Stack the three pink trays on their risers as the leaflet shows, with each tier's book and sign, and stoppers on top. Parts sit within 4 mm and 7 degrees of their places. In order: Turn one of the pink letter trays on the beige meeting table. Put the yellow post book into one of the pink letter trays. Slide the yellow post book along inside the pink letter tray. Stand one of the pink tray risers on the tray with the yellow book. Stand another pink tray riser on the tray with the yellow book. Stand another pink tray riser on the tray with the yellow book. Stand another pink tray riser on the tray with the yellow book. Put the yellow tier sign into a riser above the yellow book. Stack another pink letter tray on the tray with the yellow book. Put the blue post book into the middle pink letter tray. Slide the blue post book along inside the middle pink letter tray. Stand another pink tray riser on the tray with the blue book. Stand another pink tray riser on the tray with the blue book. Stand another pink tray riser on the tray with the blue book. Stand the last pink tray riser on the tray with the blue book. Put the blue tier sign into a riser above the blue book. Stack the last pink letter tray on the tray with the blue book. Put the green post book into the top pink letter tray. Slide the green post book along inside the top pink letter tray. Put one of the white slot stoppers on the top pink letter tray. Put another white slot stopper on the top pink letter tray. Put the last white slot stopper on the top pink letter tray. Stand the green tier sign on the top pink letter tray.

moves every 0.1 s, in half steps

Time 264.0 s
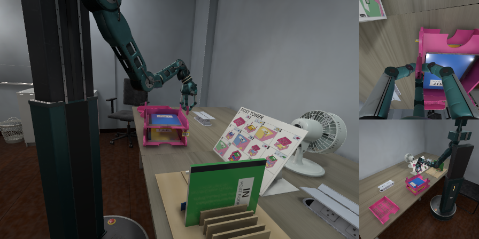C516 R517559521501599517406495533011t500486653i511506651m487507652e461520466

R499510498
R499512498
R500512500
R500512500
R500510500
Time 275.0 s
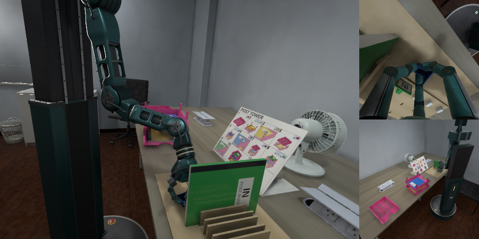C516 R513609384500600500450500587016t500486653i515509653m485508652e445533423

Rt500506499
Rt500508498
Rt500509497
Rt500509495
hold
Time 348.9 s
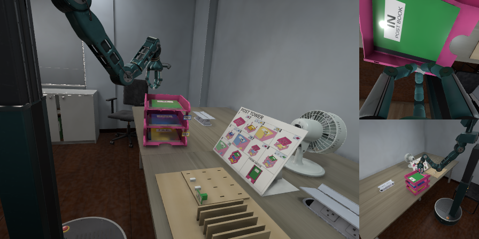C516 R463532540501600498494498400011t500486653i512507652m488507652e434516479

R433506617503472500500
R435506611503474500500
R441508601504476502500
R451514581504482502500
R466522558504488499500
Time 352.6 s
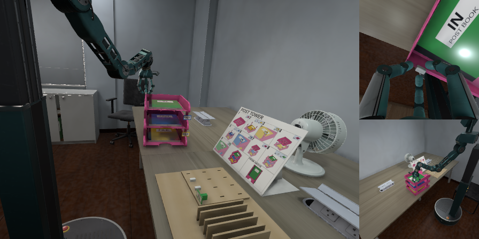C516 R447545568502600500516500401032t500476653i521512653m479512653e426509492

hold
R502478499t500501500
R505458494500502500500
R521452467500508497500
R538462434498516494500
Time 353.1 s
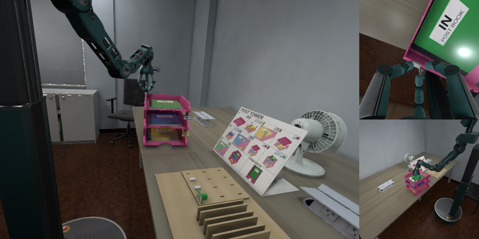C516 R450538564503600501512500401031t500477653i521512653m479512653e427509492

R556476404497522492500
R566484388495528494500
R570494380494530495500
R569496379494530495500
R568498377492528496500
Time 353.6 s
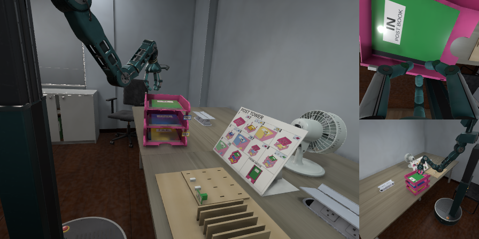C516 R466535535508600496488497401031t500477653i521512653m479512653e430518479

R566498378492528496500
R566502378493528498500
R565506377495528496500
R564516375495528496500
R564524378496526498500
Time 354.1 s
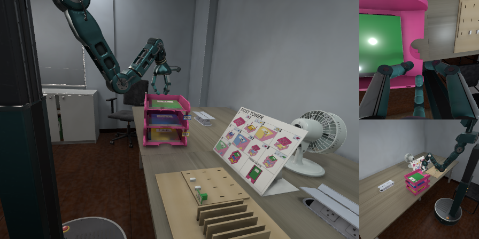C516 R483537504509599490464494407031t500477653i521512653m479512653e434523464

R562536379499526498500
R560544383502528499500
R558554387502528499500
R556562391502528499500
R553570393504526499500
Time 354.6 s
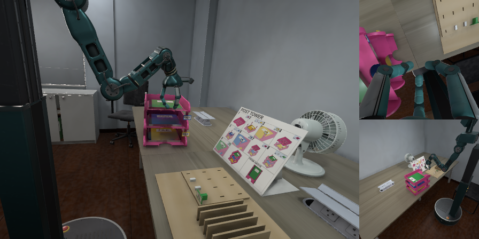C516 R498550474507599490443496418031t500477653i521512653m479512653e432528448

R552576396506528501500
R551578397507528500500
R550580400507530500500
R549582399507530500500
R549582399506532501500
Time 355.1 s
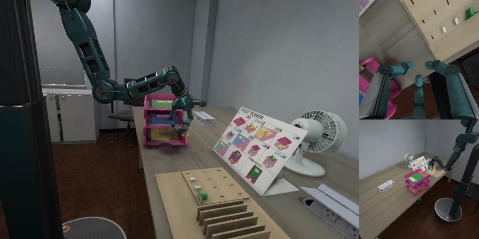C516 R510570448503600496424500435031t500477653i521512653m479512653e431529438

R549580399506534501500
R549580399506536501500
R546578401506536501500
R542574406503536500500
R535566424500534500500
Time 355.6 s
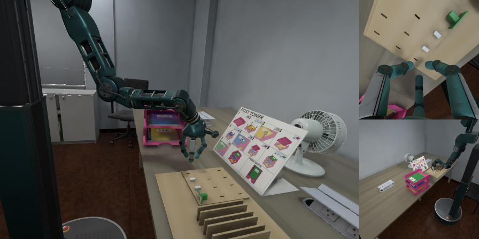C516 R521590423500600500407500462031t500477653i521512653m479512653e439526430

R527558442498528501500
R515546469
R507538490499506498500
R503522500
hold
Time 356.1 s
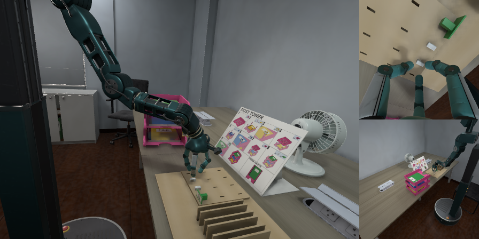C516 R524600417500600500404500472031t500477653i521512653m479512653e446522426

hold
hold
hold
R501514502
R501528502
R501534502
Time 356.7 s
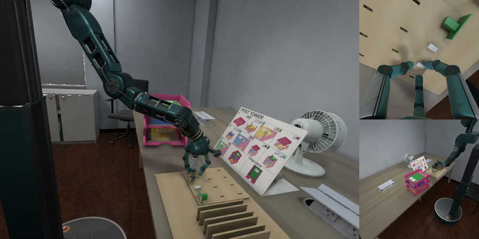C516 R524603417500600500404500472031t500477653i521512653m479512653e447521426

R500528500500498500500
R500522500
R500520500
hold
R500504500
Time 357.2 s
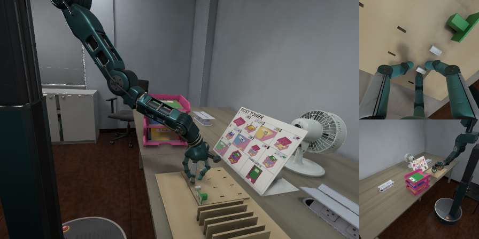C516 R524608417500600500404500471031t500477653i521512653m479512653e451518425

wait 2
Rt500509500i490494499m510494499
Ri488493497m512493497
Ri488493496m512493496
Ri487493495m513493495
Ri487492493m513492493
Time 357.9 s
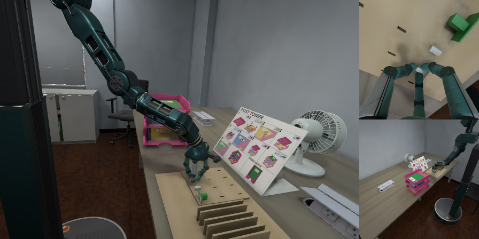C516 R524608417500600500404500471012t500485653i512507651m488507651e451519425

Rt500502499
Rt500503499
Ri487493493m513493493
Rt500504498
hold
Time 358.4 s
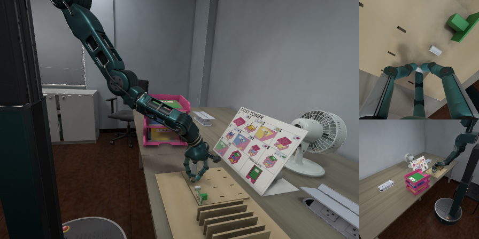C516 R524608417500600500404500471011t500486653i512507652m488507652e451519425

hold
R500494500e502494499
R500482500e502482499
R500466500e500466500
R500452500e497460500
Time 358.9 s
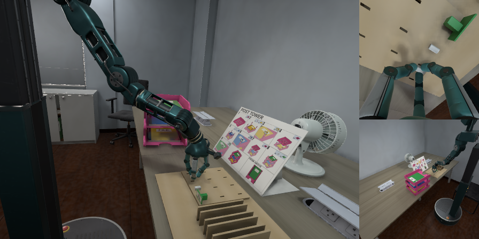C516 R524603417500600500404500471011t500486652i512507652m488507652e451515425

R500448500e494458502
R497452500e496458501
R498464501e506452498
R500482500e509466498
hold
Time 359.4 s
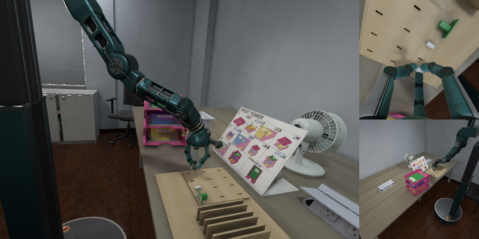C516 R524594417500600500404500471011t500486652i512507652m488507652e451504425

hold
hold
hold
R492488513500498500500
R484476529500492503500
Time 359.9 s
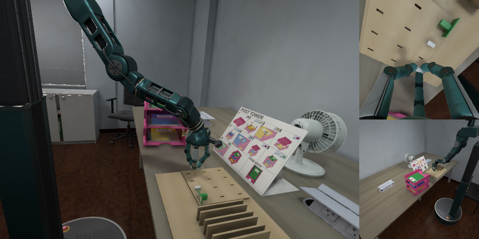C516 R523593419500600500405500470011t500486652i512507652m488507652e450506426

R471458554498484504500
R461440574498478504500
R450430587498476504500
R448424591500474503500
R448424594501474504500
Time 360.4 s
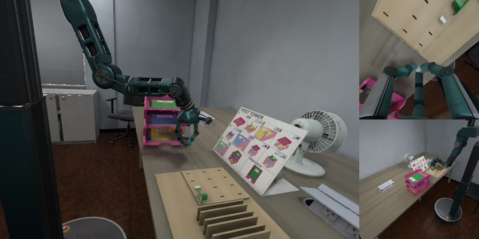C516 R512577438498600498412497452011t500486652i512507652m488507652e434514434

R447424597501474504500
R447426597501474504500
R446428595501474504500
R446428598501474504500
R444430599499472506500
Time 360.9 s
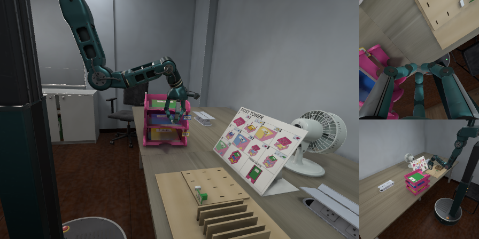C516 R499558463496600497426495433011t500486652i512507652m488507652e425517440

R442434600501472504500
R442438603501470504500
R440442604501470504500
R439446605501468504500
R437452607502468503500
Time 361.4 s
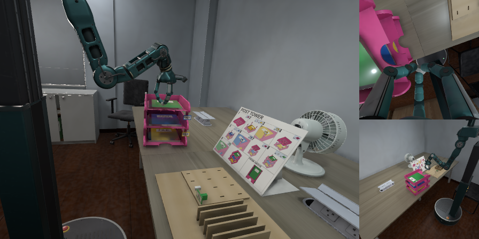C516 R483543489495600495446493416011t500486652i512507652m488507652e426516448

R437456609502468503500
R435462611501468502500
R432468610503468500500
R431474609504468499500
R430476607507468500500
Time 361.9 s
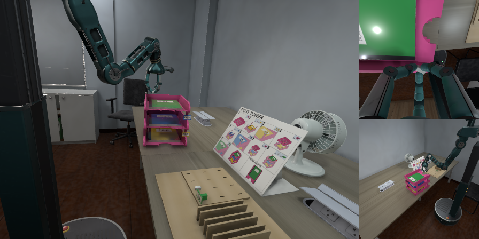C516 R466535517497600495471494404011t500486652i512507652m488507652e426513461

R436480598506474498500
R444484586508478497500
R457488567508484497500
R469490545506490498500
R484494525
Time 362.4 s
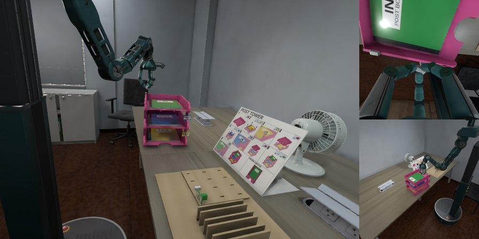C516 R455531535500600499486499401011t500486652i512507652m488507652e424510470

hold
hold
hold
hold
B501500499
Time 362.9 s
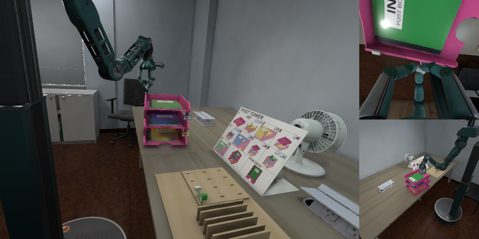C516 R455531535499600500486500401011t500486652i512507652m488507652e424510471

B505500491
B513500476
B523499458
R509502498 B532498443
B538498433
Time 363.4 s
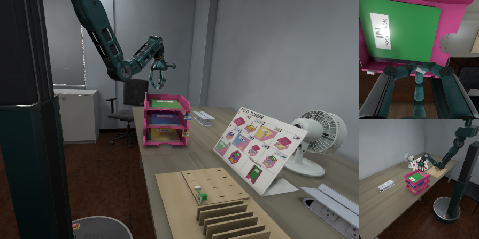C516 R477531528500600500474500404011t500486652i512507652m488507652e436510469

B540497429
R503500498 B540497430
B536498436
B530499449
B521499462
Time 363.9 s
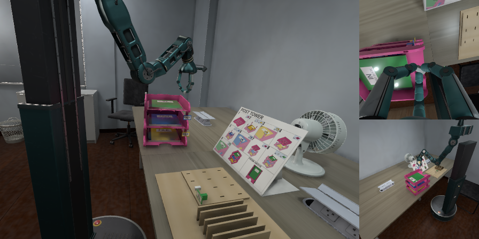C516 R515531508499600500453500412011t500486652i512507652m488507652e462510460

R494498502 B512500478
B508500496
R494498505 B513500510
B526500521
R504502502 B540501530
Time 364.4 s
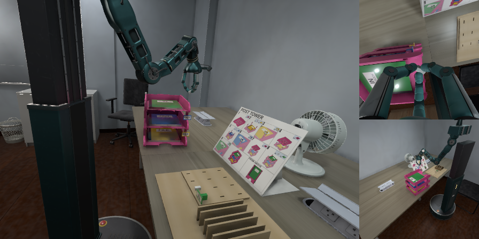C516 R520530510500600500454500411011t500486652i512507652m488507652e470510459

R513506500500498500500 B552502538
B560502544
B565502545
B567503547
R494498502 B564503547
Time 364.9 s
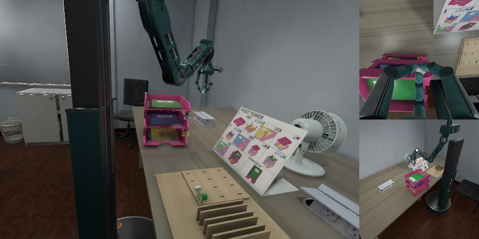C516 R541531527500600500470500405011t500486652i512507652m488507652e496510468

B559502543
B551502535
B541501529
B528501520
B513500509
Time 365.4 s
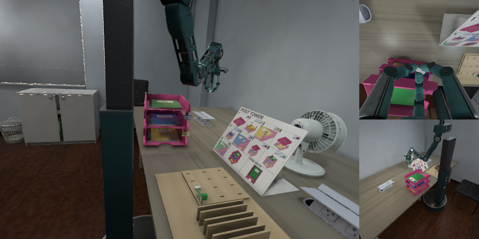C516 R552532541499600500480500402011t500486652i512507652m488507652e515510478

R492496496
hold
hold
hold
hold
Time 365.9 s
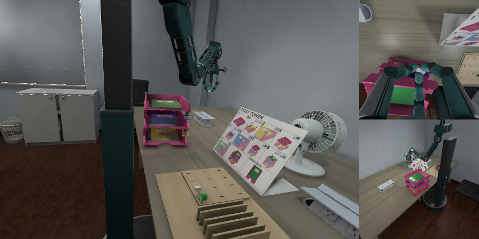C516 R551531540500600500480500402011t500486652i512507652m488507652e516510478

hold
hold
hold
R481498512500496500500
R467502529500490500500
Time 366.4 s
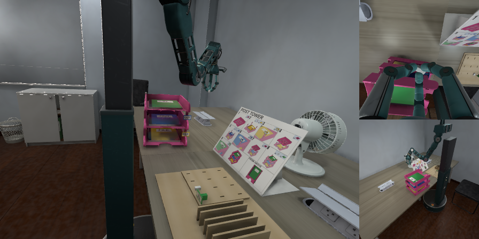C516 R549531542500600500482500402011t500486652i512507652m488507652e515510479

R447504552500484500500
R429504568500480500500
R414504579500478500500
R405504583500478500500
R402502583500478500500
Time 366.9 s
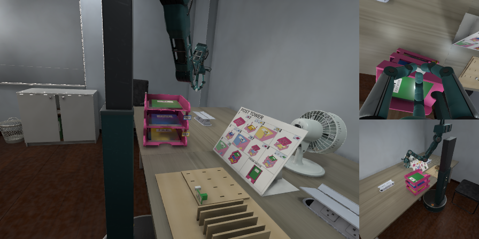C516 R529532560500600499500499400011t500486652i512507652m488507652e510507488

R404502579503478500500
R411502571503480500500
R419504563503482500500
R437510549501486502500
R455522533501490502500
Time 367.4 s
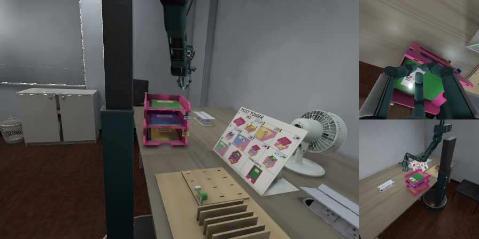C516 R509534577500600500515500401011t500486652i512507652m488507652e502502498

R478528517
R494528505
R502518499
R500508497
hold
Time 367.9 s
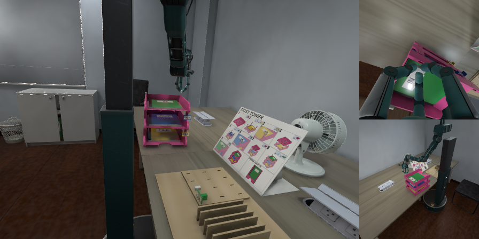C516 R507539578500600500516500401011t500486652i512507652m488507652e501502498

hold
hold
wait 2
R503504500500498497500
R502510503
R501512502500498497500
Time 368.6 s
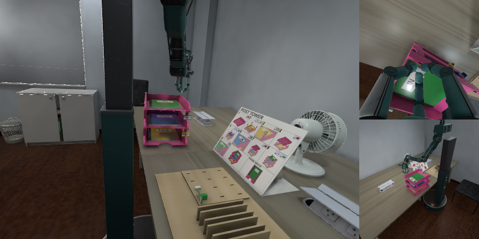C516 R508540578501600500517500401011t500486652i512507652m488507652e500502498

R500510500
R500512500
R500512500
R500510500
R500510500
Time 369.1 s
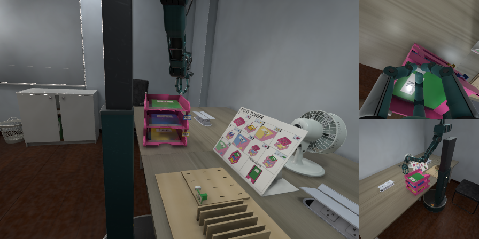C516 R508543578502600500518500402011t500486652i512507652m488507652e500502497

R500510500
R500510500
R500510500
R500512497
R502512499
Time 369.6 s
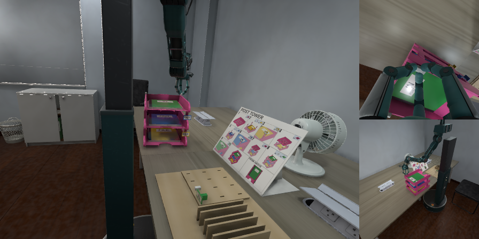C516 R508544578502600501518501402010t500486652i512507652m488507652e500503497

R500502503500500500500t500499501
hold
R500502503
Rt500501500
Rt500502499
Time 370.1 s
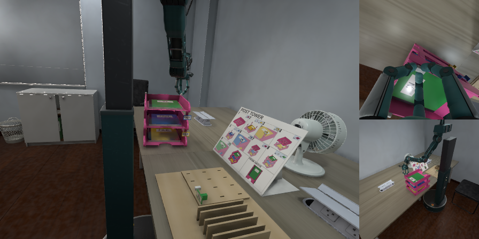C516 R507544579502600501518501402011t500485653i512507652m488507652e500503497

Rt500503498
hold
R500494500
R500484500
R502476499
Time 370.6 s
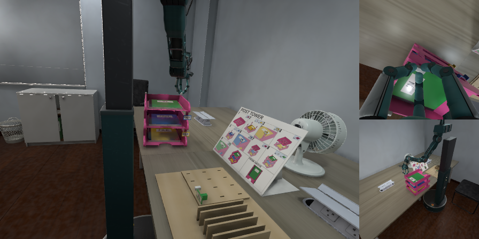C516 R507542578502600501518501402011t500486652i512507652m488507652e500503497

R500476497497500500500
R502484496
hold
hold
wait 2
R499502498
